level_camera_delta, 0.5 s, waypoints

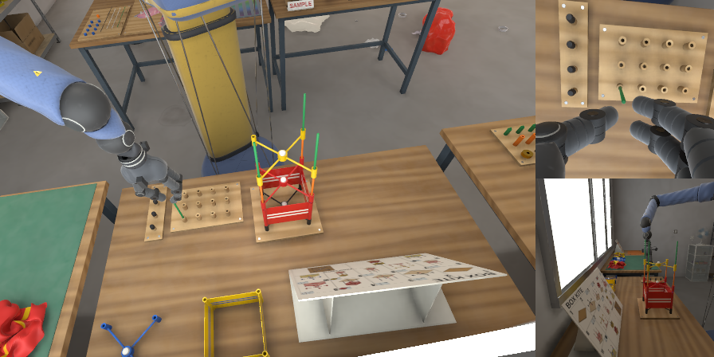R -342 684 463, 7 100 7, 99 -7 12, 14, tips 0 -19 177, 15 18 178, -15 17 178. Base. Camera 869, -5 80 60, 100 7 0

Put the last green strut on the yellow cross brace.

R500544500499500499501t500499500i500500500m500500500 B500500500
